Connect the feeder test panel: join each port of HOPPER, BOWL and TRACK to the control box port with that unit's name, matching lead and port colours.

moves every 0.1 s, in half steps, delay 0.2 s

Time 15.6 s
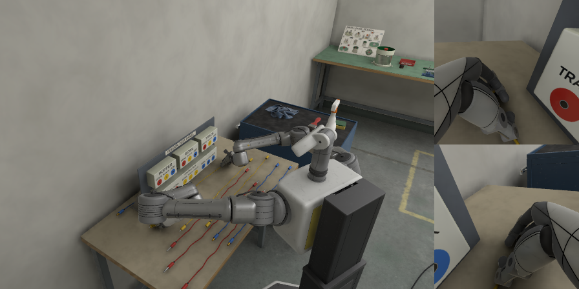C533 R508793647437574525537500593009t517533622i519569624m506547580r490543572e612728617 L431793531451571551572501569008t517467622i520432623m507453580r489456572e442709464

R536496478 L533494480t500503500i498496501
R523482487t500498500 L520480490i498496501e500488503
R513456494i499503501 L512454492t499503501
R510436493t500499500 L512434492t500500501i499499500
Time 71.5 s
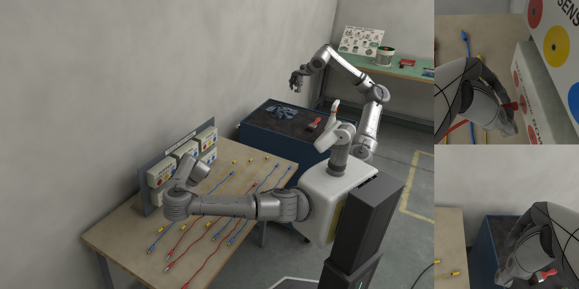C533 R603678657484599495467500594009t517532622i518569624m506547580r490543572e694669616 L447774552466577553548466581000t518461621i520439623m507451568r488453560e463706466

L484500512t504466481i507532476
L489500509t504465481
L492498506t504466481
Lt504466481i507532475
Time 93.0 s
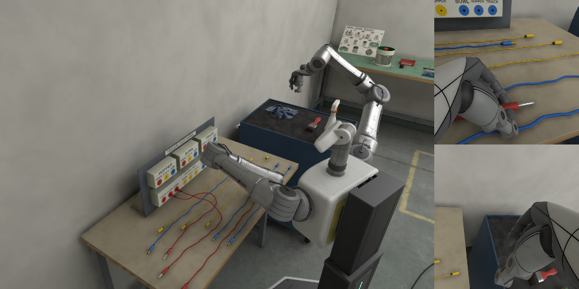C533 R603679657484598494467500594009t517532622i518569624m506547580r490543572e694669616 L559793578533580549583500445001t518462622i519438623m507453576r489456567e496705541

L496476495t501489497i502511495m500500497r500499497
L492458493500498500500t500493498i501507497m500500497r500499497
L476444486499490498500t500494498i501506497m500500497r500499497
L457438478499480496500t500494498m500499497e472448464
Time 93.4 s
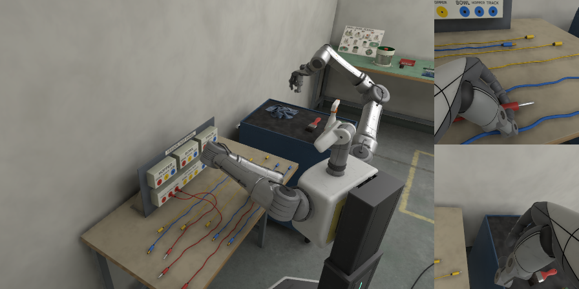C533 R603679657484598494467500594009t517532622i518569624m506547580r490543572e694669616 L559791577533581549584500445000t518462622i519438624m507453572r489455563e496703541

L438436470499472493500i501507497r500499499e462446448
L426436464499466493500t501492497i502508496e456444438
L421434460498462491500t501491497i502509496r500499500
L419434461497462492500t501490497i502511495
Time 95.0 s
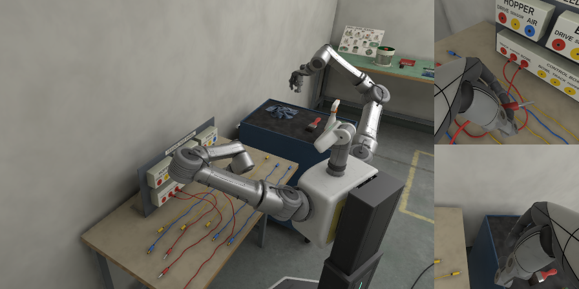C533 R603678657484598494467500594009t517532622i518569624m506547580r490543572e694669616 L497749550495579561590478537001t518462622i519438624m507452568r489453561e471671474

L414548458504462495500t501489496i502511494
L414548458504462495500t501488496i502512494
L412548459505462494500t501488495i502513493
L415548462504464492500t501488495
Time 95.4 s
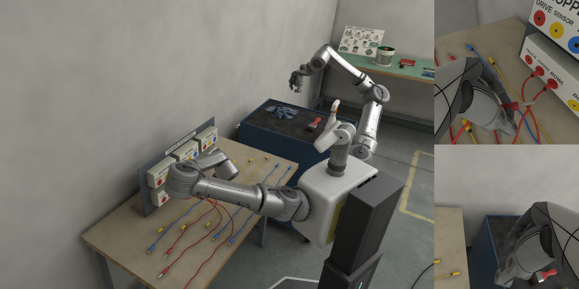C533 R603678657484598494467500594009t517532622i518569624m506547580r490543572e694669616 L477760542482578560575472560001t518462622i519438624m507452568r489453560e469678463

L422542472502468493500t501488495
L429534484502474496500t501488496e496514501
L442524500502484499500e495508514
L454514513
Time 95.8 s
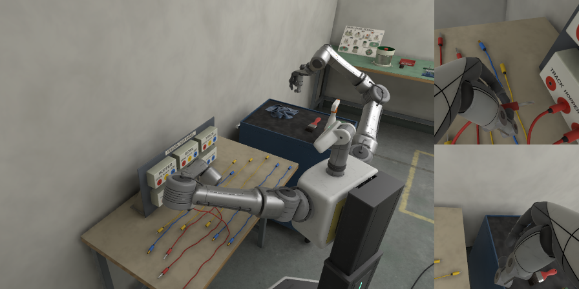C533 R603678657484599495467500594009t517532622i518569624m506547580r490543572e694669616 L458770535471578556556466576001t518462622i519438624m507452568r489454560e468684456

L471508515
L485504509
L492500503t501490497i502511495
Lt501493498i502507496m500499499
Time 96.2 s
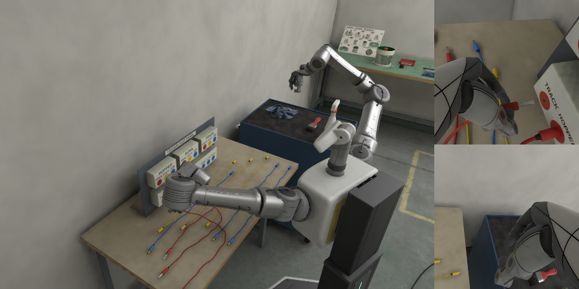C533 R603679657484599495467500594009t517532622i518569624m506547580r490543572e694669616 L448775536467578554550466580001t518462622i519438624m507452568r489454560e467685458

L502498499t501495498i501506497
hold
Lm500500501r500500501
hold
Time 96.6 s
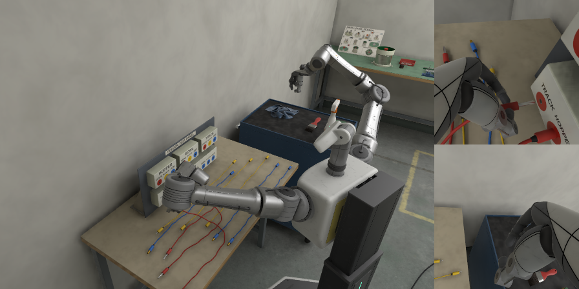C533 R603678657484599495467500594009t517532622i518569624m506547580r490543572e694669615 L446775537467578554550466580002t518462622i519438624m507451567r489454560e467686459

hold
L504498499
hold
hold
hold
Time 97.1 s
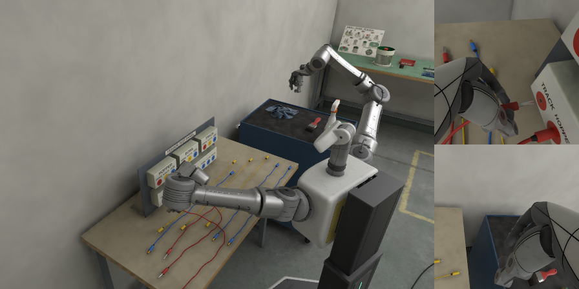C533 R603678657484599494467500594009t517532622i518569624m506547580r490543572e694669615 L447775537467578554550466580002t518463622i519438624m507451568r489453561e467686459

L500496500
L497496502499498498500
L494494502
L492494503500498497500
L491494505500500497500
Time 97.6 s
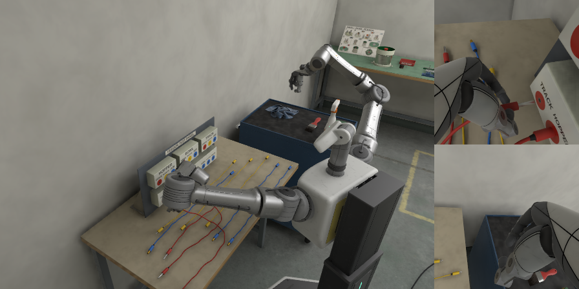C533 R603678657484599495467500594009t517532622i518569624m506547580r490543572e694669616 L446775538468578553549466580002t518463622i519438624m507451568r489453561e467686459

L491496505
L492498503
L496498501
L498498501
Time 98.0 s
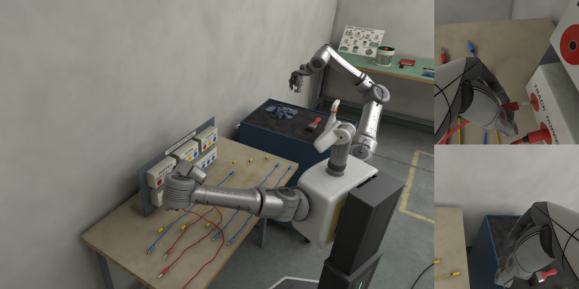C533 R603678657484599495467500594009t517532622i518569624m506547580r490543572e694669616 L444774539469579553548465580002t518463622i519438624m507451568r489453561e467686460

hold
hold
hold
L497498500t501490497i502511495m500501501r500500501
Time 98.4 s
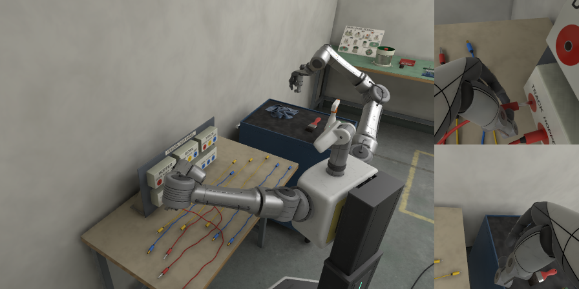C533 R603678657484599494467500594009t517532622i518569624m506547580r490543572e694669615 L444774539469579553548465580002t518463622i519438624m507451568r489453561e466686460

L492498503t502484494i503516491
L488498507t502483494i504517491
L483498511t502483494m500500499r500500499
L481500512t502483494
L480500513t502480492i504520488
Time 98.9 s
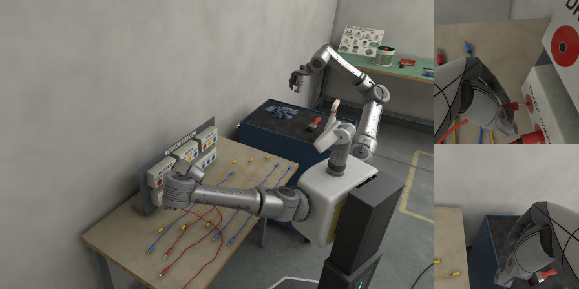C533 R603678657484599495467500594009t517532622i518569624m506547580r490543572e694669615 L442774540469579553548465580000t518462622i519438624m507452569r489453561e466686461

L480502513t503476490i505523485
L477500516t503473487i506526482
L478500514t504470485i507529479
L485500509t504467483i507531477
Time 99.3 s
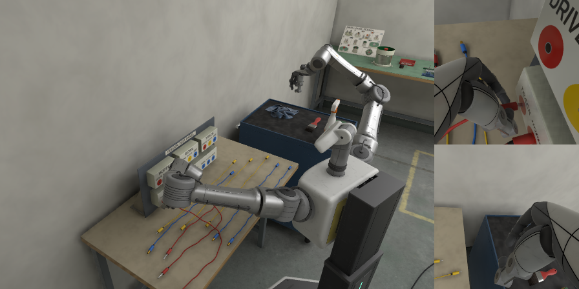C533 R603678657484598495467500594009t517532622i518569624m506547580r490543572e694669616 L439774542469579553548465580000t518461622i519439623m507452568r489454560e466687462

L488496507t505465481i508532476
Lt505465481m500499500
L489496506t505466481
L491496505t505466481
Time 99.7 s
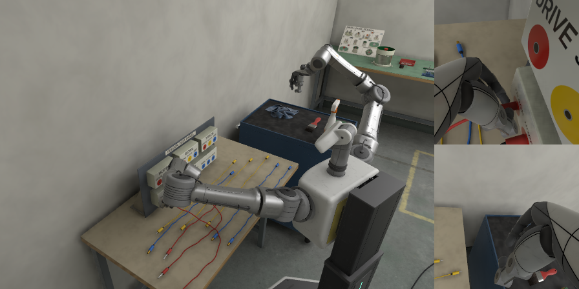C533 R603678657484598495467500594009t517532622i518569624m506547580r490543572e694669616 L438775543469579553549465580000t518461621i519439623m507452568r489454560e466687464

L492496503t505466481
Lt505466481
Lt505466481
Lt505466481
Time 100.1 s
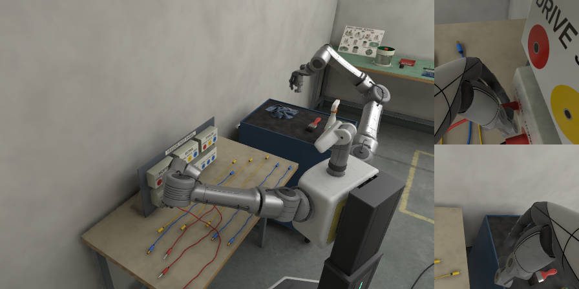C533 R603678657484599494467500594009t517532622i518569624m506547580r490543572e694669616 L438775543469579553549465580000t518461621i519439623m507451568r489454560e466687463

Lt503473487i506526483
L496496501t501490497i502510496
L500496500t500501500i500500501
L504492499i500499500
L508484497
L515474491500504500500t500501500i500500499
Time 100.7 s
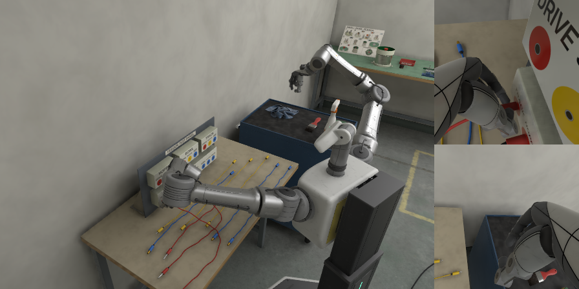C533 R603678657484599494467500594009t517532622i518569624m506547580r490543572e694669616 L438774543468579553549465580002t518462622i519438624m507451568r489454560e466687463

L526464488498510501500t500503500i500499499
L538462496498518504500t500504500i500497498
L545468513496526505500i499496500m500501504r500502504e506480501
L555478541496530505500t499503500m500502508r500501506
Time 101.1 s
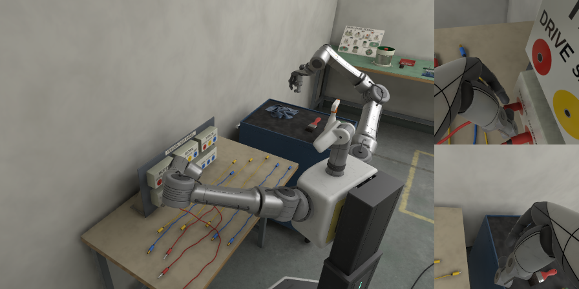C533 R603678657484599495467500594009t517532622i518569624m506547580r490543572e694669615 L442769542471579554553466578005t517464622i519435623m507451568r489454560e467684458

L562484566495530506500i500498501m500502508r500501506
L566490581495530506500m499500506r500501506
L569490588496530505500i500499500m499500505r500501505
L569490588498530507500r500501504e505494585
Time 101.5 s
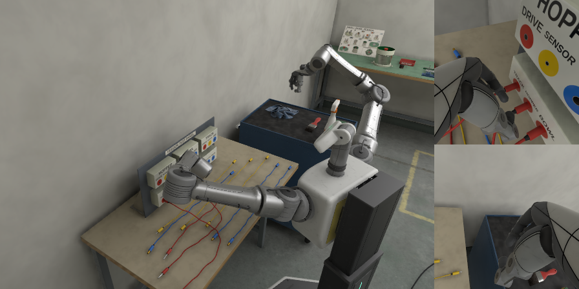C533 R603678657484599495467500594009t517532622i518569624m506547580r490543572e694669616 L452765550478579557568470567008t517467622i518432623m507453575r489455566e467682464

L569490586498530507500m500500502e510494588
L569490586498530507500e514496586
L568492587498530507500e517498583
L566492588499530506500
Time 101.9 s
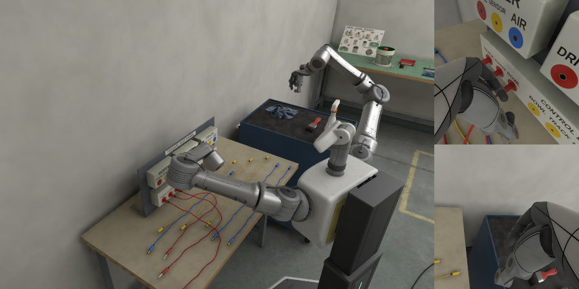C533 R603679657484599495467500594009t517532622i518569624m506547580r490543572e694669616 L467763569487580558582476551010t517467622i518430624m506453580r489456571e468680482

L568490587499530506500
L568490587501530507500
L566492585501530507500
L566492585502530506500e534502573
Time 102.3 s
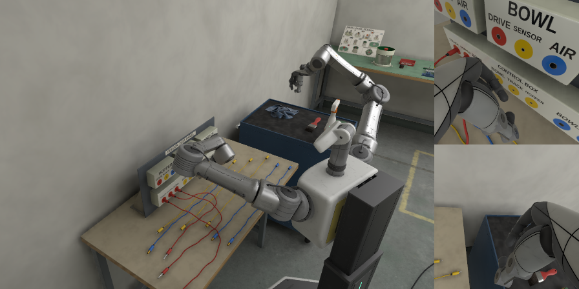C533 R603679657484599494467500594009t517532622i518569624m506547580r490543572e694669615 L482762589496581559593481532010t517467622i518430623m507453580r489456571e473680499

L568490587502530506500
L568490587502530506500
L566490585502530506500
L564492585503530508500
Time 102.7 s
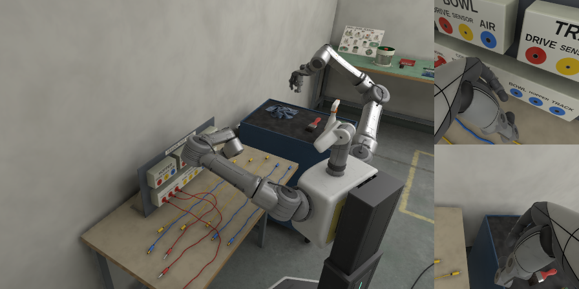C533 R603679657484599495467500594009t517532622i518569624m506547580r490543572e694669615 L497760608505581558598486511010t517467622i518430623m507453580r489456571e480680515

L562496583503530508500
L555510574503530508500
L545530561503530508500
L532554544505530506500
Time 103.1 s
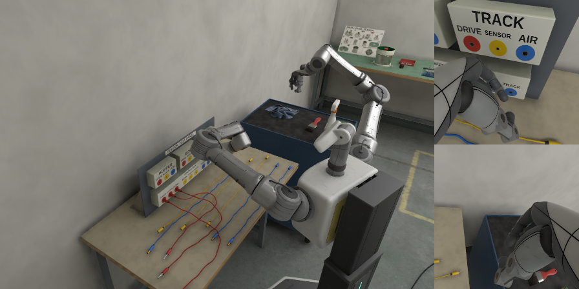C533 R603679657484599495467500594009t517532622i518569624m506547580r490543572e694669615 L512759627514581557599491489010t517467622i518430623m507453580r489456571e488683528

L522572531505530506500
L516578523504528505500e506556521
L513574520505526504500e506552518
L510556513505520504500
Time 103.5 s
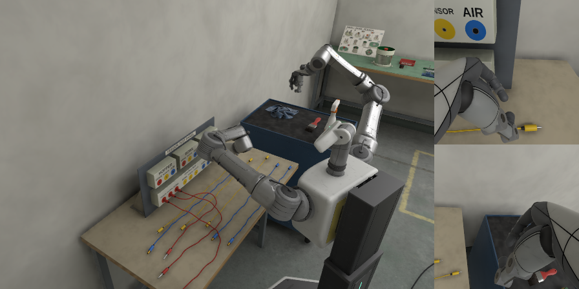C533 R603679657484599494467500594009t517532622i518569624m506547580r490543572e694669615 L520770638522581554594497467010t517467622i518430623m507453580r489456571e493691536

L505538506502512503500
L501516502
hold
L498498497502500499500
